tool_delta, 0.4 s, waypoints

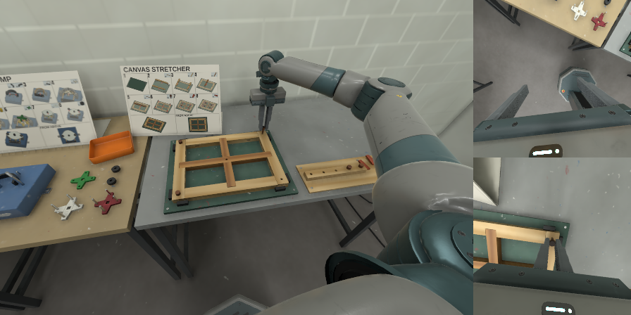R 117 498 668, 0 100 -1, 99 1 17, 15. L -513 263 -4, 1 100 0, 75 0 66, 128. Base. Head -25 46. Camera 565, 0 72 69, 100 0 0

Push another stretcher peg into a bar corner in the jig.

R501499512500499500495 L500500500500500500500 B500500500
